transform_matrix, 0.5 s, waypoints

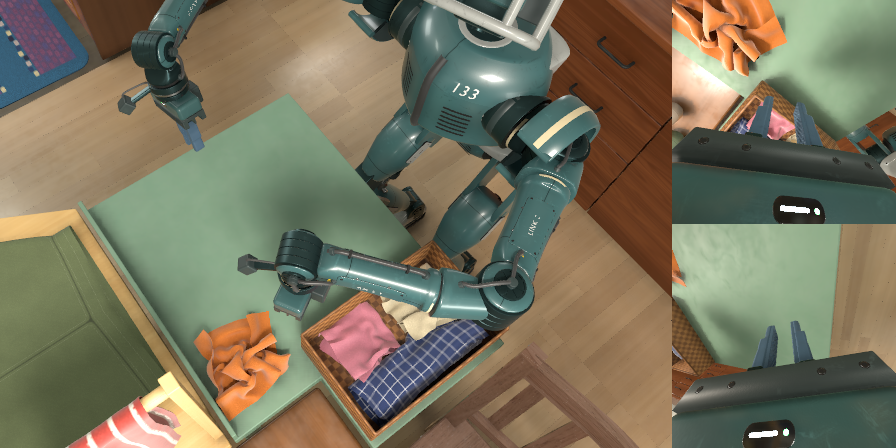R 508 -242 120, 1 34 -94, 8 -94 -34, 20. L 531 151 141, -3 0 -100, -87 -50 2, 30. Base. Camera 734 437 1212, -28 -31 -91, -79 61 4
right matrix: 0.997 0.080 0.008 0.508 0.073 -0.938 0.338 -0.242 0.034 -0.337 -0.941 0.120; gripper: 0.020
left matrix: 0.499 -0.866 -0.027 0.531 -0.867 -0.499 -0.001 0.151 -0.013 0.024 -1.000 0.141; gripper: 0.030
base: 0.000 0.000 0.000

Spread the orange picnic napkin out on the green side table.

right matrix: 0.997 0.080 0.008 0.508 0.073 -0.938 0.338 -0.242 0.035 -0.337 -0.941 0.120
left matrix: -0.076 -0.995 -0.065 0.546 -0.997 0.076 0.000 0.145 0.005 0.065 -0.998 0.130
